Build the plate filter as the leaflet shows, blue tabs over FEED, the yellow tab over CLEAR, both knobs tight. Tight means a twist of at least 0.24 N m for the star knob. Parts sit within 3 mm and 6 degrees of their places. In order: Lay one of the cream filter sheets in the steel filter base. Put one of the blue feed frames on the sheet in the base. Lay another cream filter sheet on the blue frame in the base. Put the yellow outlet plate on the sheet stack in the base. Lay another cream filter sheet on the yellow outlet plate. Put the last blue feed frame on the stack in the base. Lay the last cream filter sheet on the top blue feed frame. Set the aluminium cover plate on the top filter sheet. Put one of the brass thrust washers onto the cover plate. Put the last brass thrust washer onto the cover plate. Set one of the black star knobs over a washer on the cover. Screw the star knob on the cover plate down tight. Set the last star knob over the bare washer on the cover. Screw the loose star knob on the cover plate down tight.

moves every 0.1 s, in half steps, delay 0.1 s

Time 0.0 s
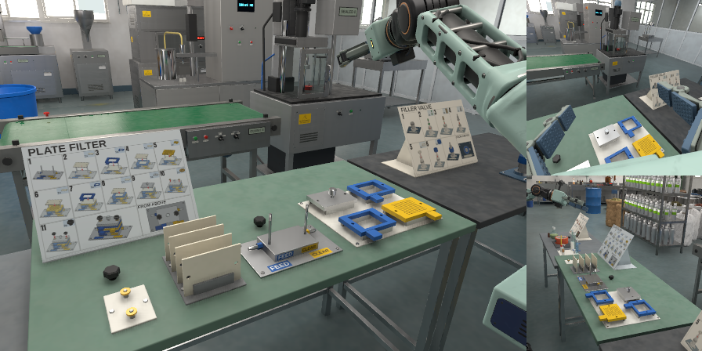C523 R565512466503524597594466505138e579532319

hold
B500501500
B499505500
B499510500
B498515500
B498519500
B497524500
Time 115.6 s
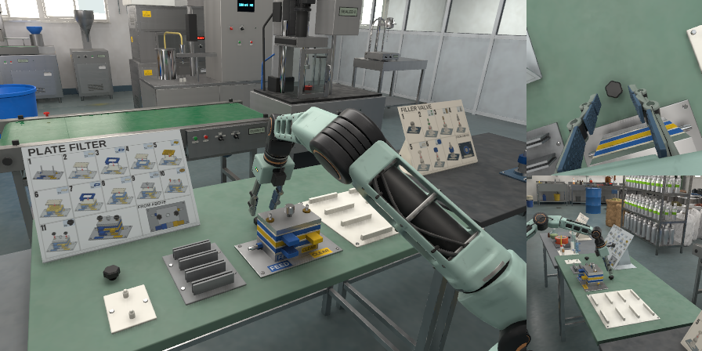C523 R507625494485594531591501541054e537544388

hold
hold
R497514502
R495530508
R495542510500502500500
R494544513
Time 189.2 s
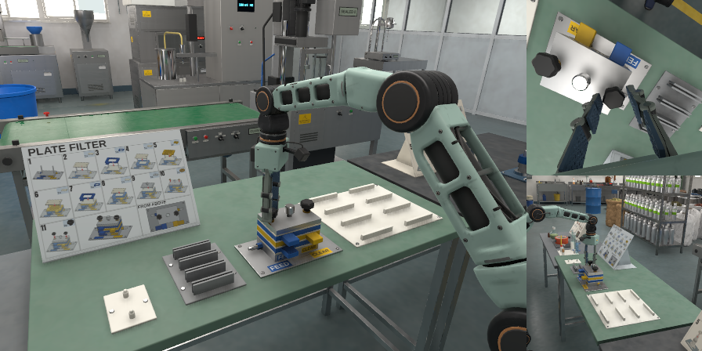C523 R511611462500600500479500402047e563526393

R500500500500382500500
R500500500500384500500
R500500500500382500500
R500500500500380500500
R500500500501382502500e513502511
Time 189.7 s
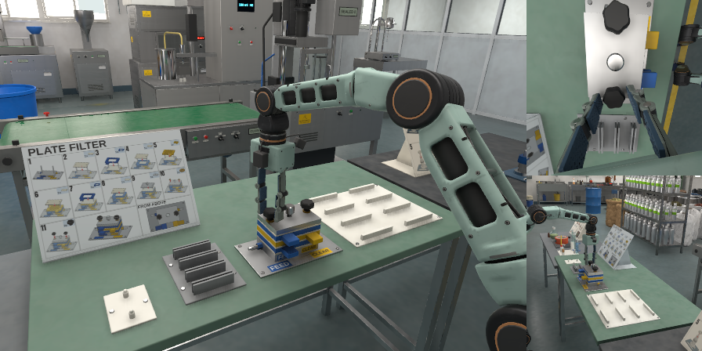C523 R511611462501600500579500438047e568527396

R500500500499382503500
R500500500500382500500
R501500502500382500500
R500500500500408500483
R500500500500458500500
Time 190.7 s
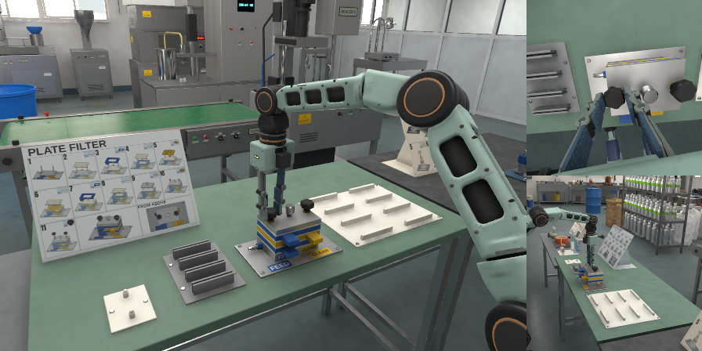C523 R511611463500600500579499561035e573529401

R500500500500576500500
R500500500500606500500
R500500500500616500500
R500500500500616500500
R500500500500618500500
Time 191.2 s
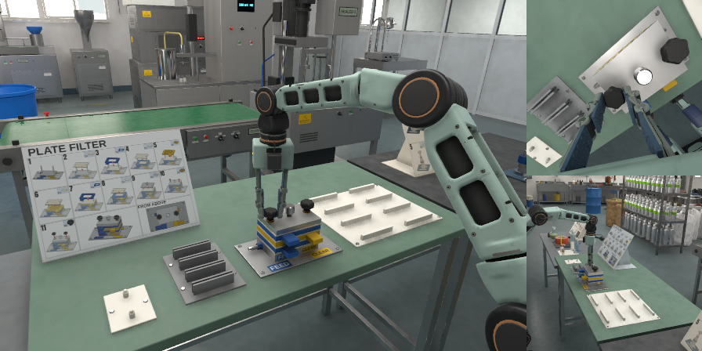C523 R511611463500600500600500495035e570528398

R500500500500618500500
R499500498499618498500
R499500498499620498500
R499500498499618498500
R499500498499616498500
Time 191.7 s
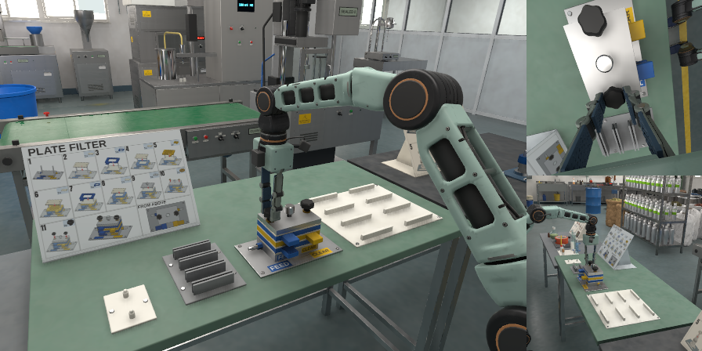C523 R511611463500600500538500408035e565526394

R499500498499620498500
R499500498499618498500
R499500498499618498500
R499500498500618500500
R499500498500618500500
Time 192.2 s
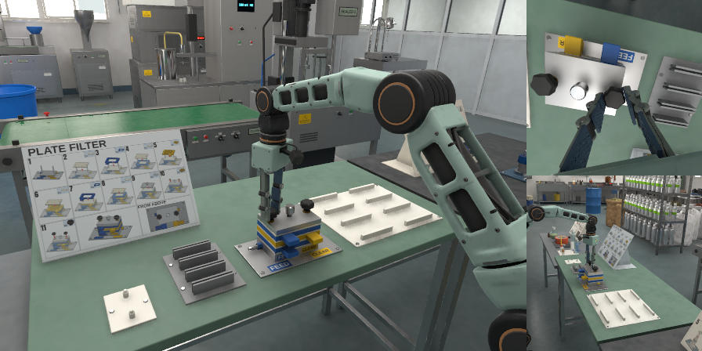C523 R511611463500600500434500425035e560526390

R499500498500618500500
R499500498498618501500
R499500498497618499500
R499500498499618498500
R499500498500618500500
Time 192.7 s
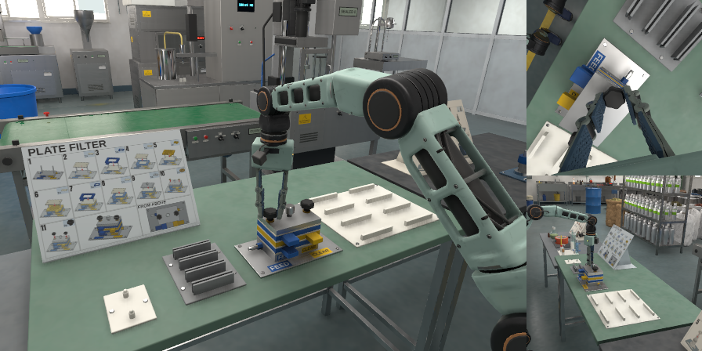C523 R511611463500600500404500527035e555527387

R499502498499618498500
R499502498499618498500
R499502498499620498500
R499502498499618498500
R499502498499618498500
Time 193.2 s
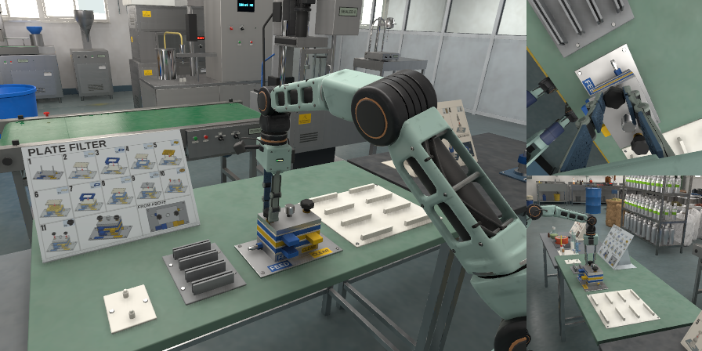C523 R511611462500600500482500598035e550528384

R499502498499618498500
R499502498497618499500
R499500498498592501500
R499500498500546500500
hold
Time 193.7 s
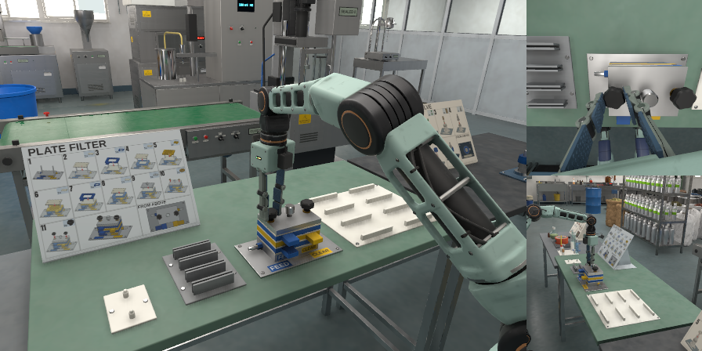C523 R511611462500600501576500565035e545530381

hold
R499500498500500500512
hold
hold
R503500501
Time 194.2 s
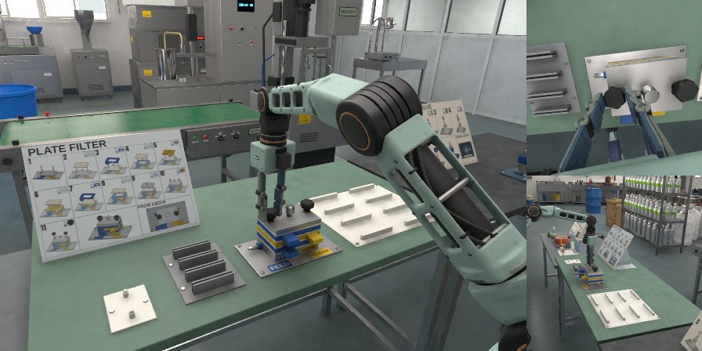C523 R511611462500600501580500561042e544530380

R504500502500492500500
R501500502500456500500
R501500502500416500500
R500500500500398500500
R500500500500396500500
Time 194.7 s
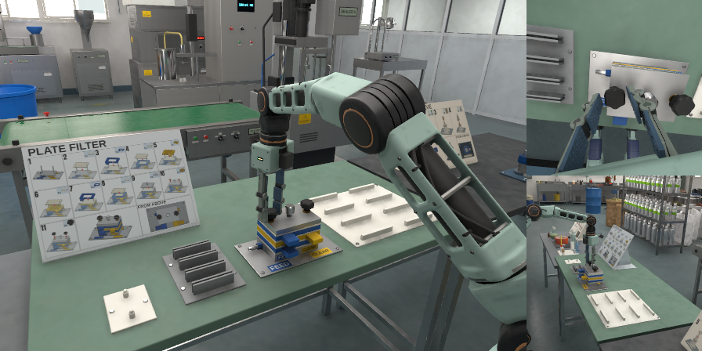C523 R511611462500600501556500583047e546529382

R500500500500396500500
R500500500500398500500
R500500500499396503500
R500500500499396503500
R501500502500396500500
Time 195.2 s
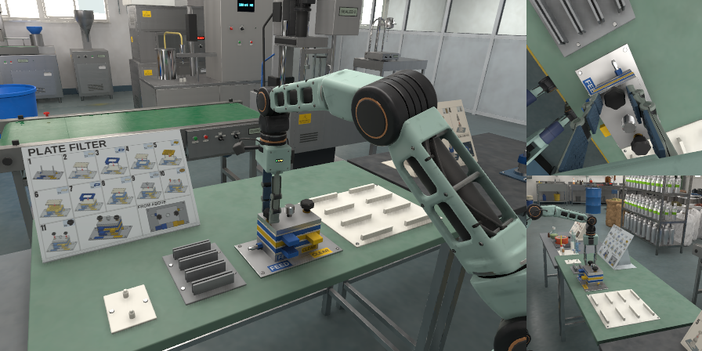C523 R511611462500600500461500592047e551527385

R500500500500398500500e509498506
R500500500500398500500
R500500500500398500500
R500500500501396502500
R500500500501396502500
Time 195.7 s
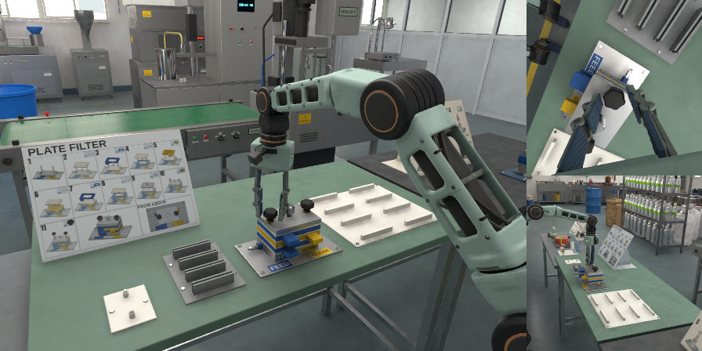C523 R511611462500600500402500519047e555527387

R500498500500394500500
R500500500500402500500
R500502500500440500500
R500500500500480500500
hold
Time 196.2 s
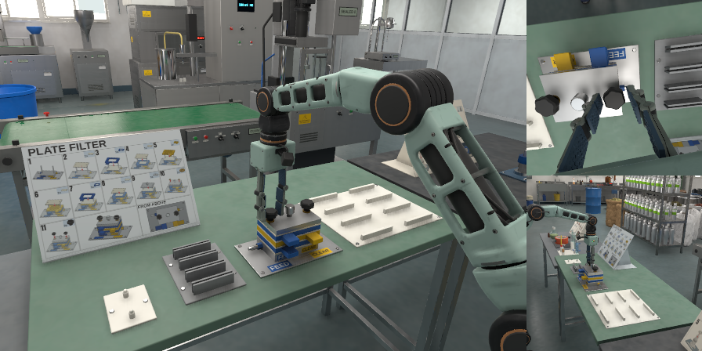C523 R512611463500600500421500438047e559526390

R500500500500500500483
hold
hold
hold
R499500498500508500500
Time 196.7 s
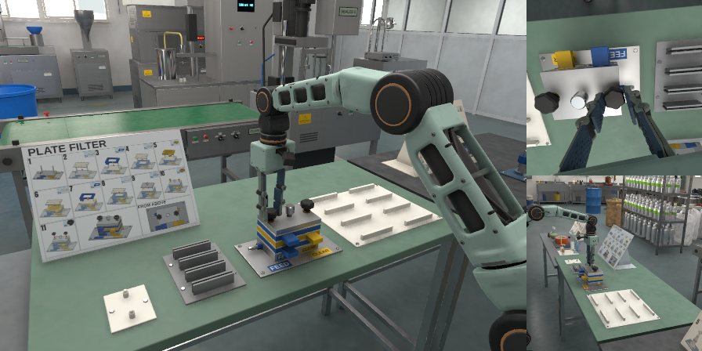C523 R511611463500600500422500437035e559526390

R499500498500544500494
R500500500500584500500
R500500500500602500500
R500502500500604500500
R500502500499606498500
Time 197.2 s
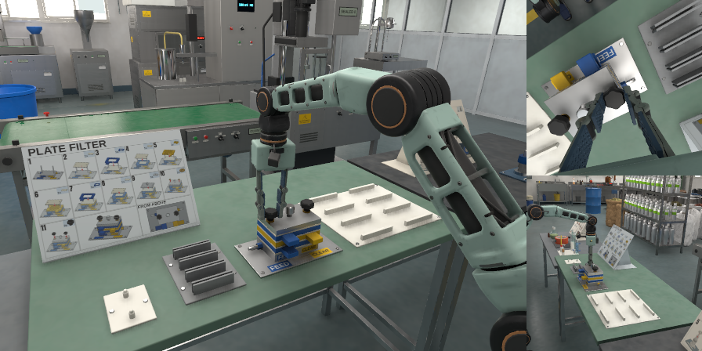C523 R511611463500600500401500484035e557526388

R500502500497606499500
R500502500500608500500
R499500498500606500500
R499500498500606500500
R500500500499608498500
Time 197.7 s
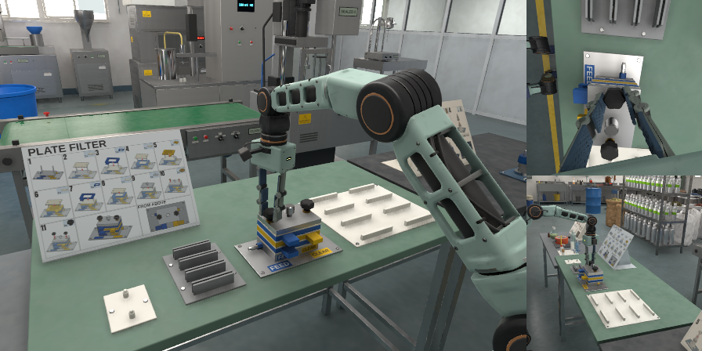C523 R511611462499600500432500573034e552527385

R503500501499606498500
R503500501500602500500
R502500499500584500500
R502500499499566498500
R500500500499558498500
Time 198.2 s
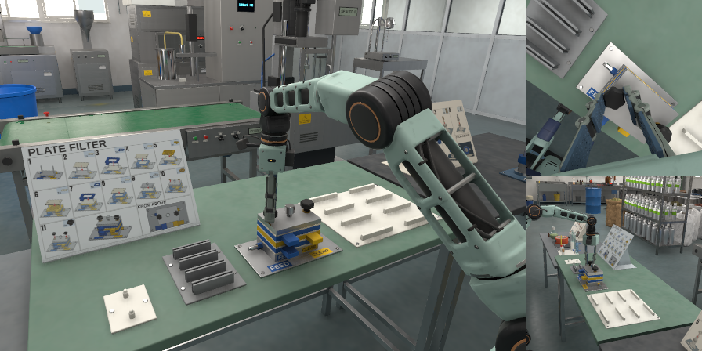C523 R511611462499600500517500599035e548528383

R500500500499554498500
R498500501500552500500
R498500501500552500500
R500500500500554500500
R502500499500552500500
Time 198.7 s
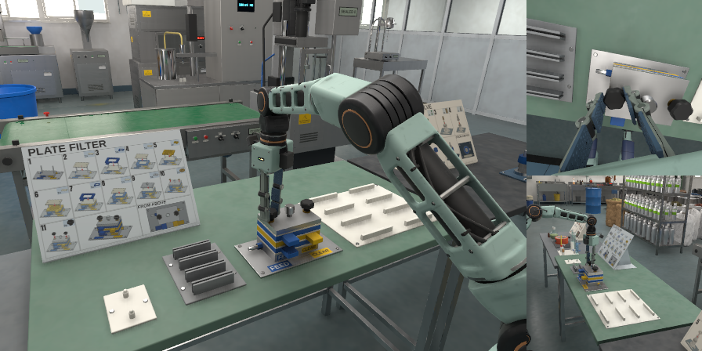C523 R511611463500600500563500578035e545530382

R501500497500534500500
hold
hold
R500500500500500500513
hold
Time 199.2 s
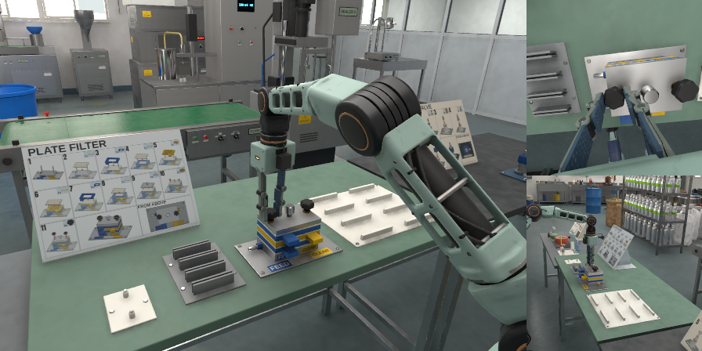C523 R511611462500600500580500560034e544530381

hold
hold
hold
hold
R500478500
R502454499501500502500
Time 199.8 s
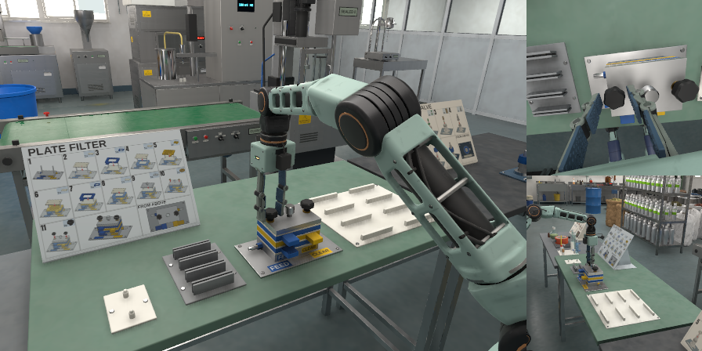C523 R511611462500600500580500560048e544530381

R513434490512500509500
R527422479524500516522
R540416466533500524500e574404383
R549424461538500528500e595410368
R549434461538500528500e626424387
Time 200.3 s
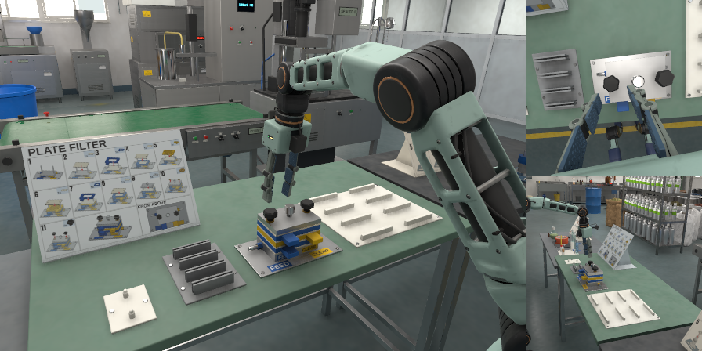C523 R516593458488598516580499560054e555515365

R548444467533500524500
R535460477523500519500
R520476483514500512500
R508484490509500506500
hold
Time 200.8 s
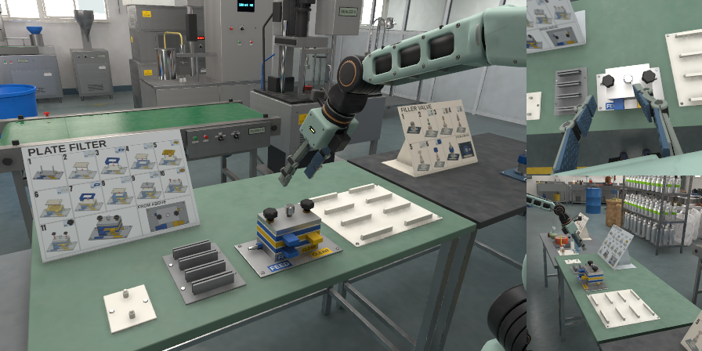C523 R527580450468585542580500560070e592501347

hold
hold
hold
hold
hold
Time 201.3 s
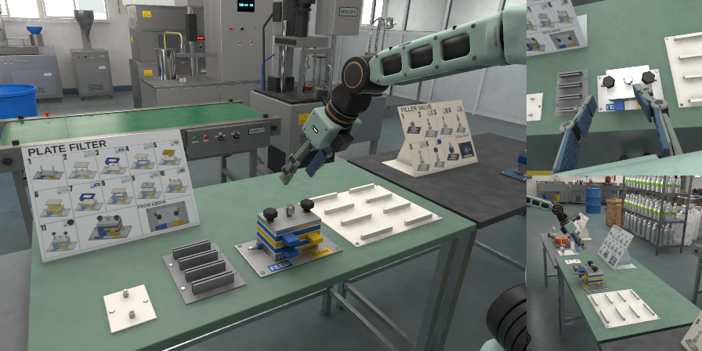C523 R527579450468584543580499560070e596501347

hold
hold
hold
hold
hold
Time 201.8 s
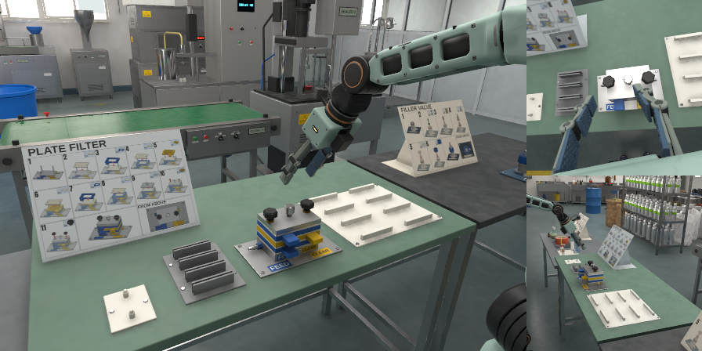C523 R527579450468584543580500560070e596501347

hold
hold
hold
hold
hold
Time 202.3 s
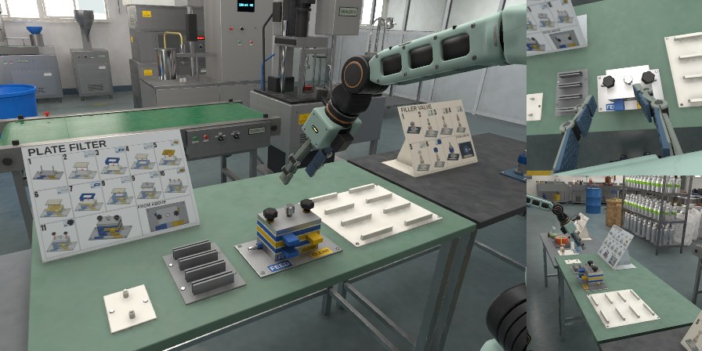C523 R527579450468584543580500560070e596501347

done
